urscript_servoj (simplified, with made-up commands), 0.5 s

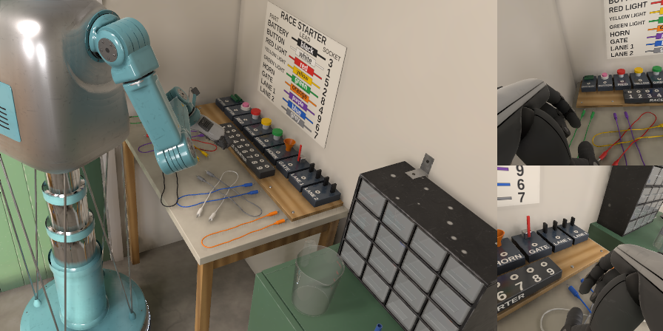R joints 5 27 -35 110 -22 -103 137, 389 -305 134, 48 -4 -87, -9 -100 0, 12, tips 17 27 105, 18 64 107, 6 44 74. L joints 9 24 -15 135 35 -84 43, 382 113 297, -4 -50 -86, -100 8 -1, 12, tips 17 -28 107, 17 -66 108, 6 -44 74. Torso joints 468. Base. Camera -757 -979 994, 73 36 -58, 50 -86 9
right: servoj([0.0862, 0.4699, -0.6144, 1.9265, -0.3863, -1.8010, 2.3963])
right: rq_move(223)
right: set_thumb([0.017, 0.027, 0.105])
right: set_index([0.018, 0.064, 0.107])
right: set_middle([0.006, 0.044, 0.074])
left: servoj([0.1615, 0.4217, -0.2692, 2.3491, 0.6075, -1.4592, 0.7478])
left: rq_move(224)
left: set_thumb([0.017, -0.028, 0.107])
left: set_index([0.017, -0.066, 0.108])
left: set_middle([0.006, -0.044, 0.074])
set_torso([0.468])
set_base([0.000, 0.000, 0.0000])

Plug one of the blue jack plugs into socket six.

right: servoj([0.0522, 0.2117, -0.3460, 1.4355, -0.6519, -1.5978, 2.7395])
right: set_thumb([0.017, 0.028, 0.106])
right: set_index([0.017, 0.066, 0.108])
left: servoj([0.1642, 0.4206, -0.2705, 2.3499, 0.6066, -1.4621, 0.7494])
left: rq_move(222)
set_base([0.000, 0.000, -0.0004])
